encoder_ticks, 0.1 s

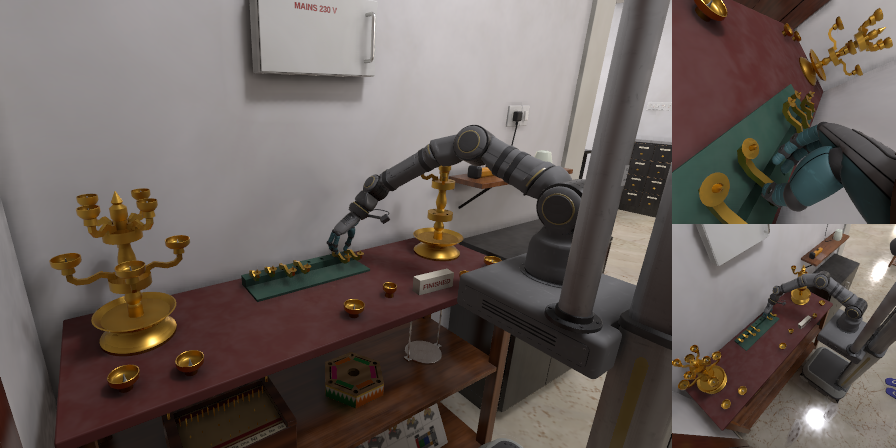R joints -2 61 21 67 26 38 -103, 587 236 67, 23 -1 -97, -1 100 -1, 22, tips 13 22 104, 20 56 105, 5 57 105. Torso joints 561. Base. Camera -350 845 523, 80 -51 -32, -53 -85 1
2021,2743,2289,2806,2340,2480,872,22,13,22,104,20,56,105,5,57,105,561,0,0,2048

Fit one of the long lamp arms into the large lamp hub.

2024,2748,2292,2807,2342,2474,865,22,13,22,105,20,57,105,5,56,106,561,0,0,2048
